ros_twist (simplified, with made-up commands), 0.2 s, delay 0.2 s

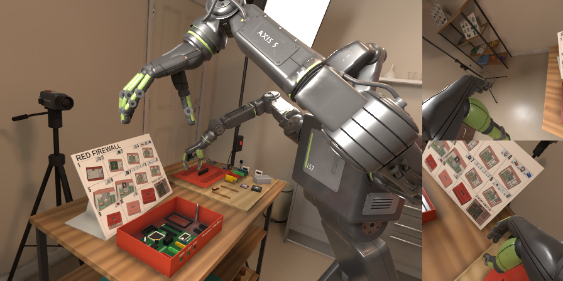R 374 -512 131, -4 13 -99, 95 -31 -8, 30, tips 15 24 124, 24 69 125, 6 69 126, -10 40 66, -21 39 60. L 578 119 478, 0 0 -100, -100 0 0, 96, tips 15 12 123, 21 -106 124, 4 -106 125, -13 -107 122, -28 -104 102. Base. Camera 610 605 568, -26 -93 -25, -97 24 11

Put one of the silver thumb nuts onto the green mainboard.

right_twist: {linear: {x: 0.142, y: -0.213, z: -0.017}, angular: {x: 0.04, y: 0.01, z: -0.24}}
right_gripper: {position: 0.030}
right_thumb: {thumb_x: 0.000, thumb_y: 0.000, thumb_z: 0.000}
right_index: {index_x: 0.000, index_y: 0.000, index_z: 0.000}
right_middle: {middle_x: 0.000, middle_y: 0.000, middle_z: 0.000}
right_ring: {ring_x: 0.000, ring_y: 0.000, ring_z: 0.000}
right_little: {little_x: 0.000, little_y: 0.000, little_z: 0.000}
left_twist: {linear: {x: 0.000, y: 0.000, z: 0.000}, angular: {x: 0.00, y: 0.00, z: 0.00}}
left_gripper: {position: 0.096}
left_thumb: {thumb_x: 0.000, thumb_y: 0.000, thumb_z: 0.000}
left_index: {index_x: 0.000, index_y: 0.000, index_z: 0.000}
left_middle: {middle_x: 0.000, middle_y: 0.000, middle_z: 0.000}
left_ring: {ring_x: 0.000, ring_y: 0.000, ring_z: 0.000}
left_little: {little_x: 0.000, little_y: 0.000, little_z: 0.000}
cmd_vel: {linear: {x: 0.000, y: 0.000}, angular: {z: 0.00}}
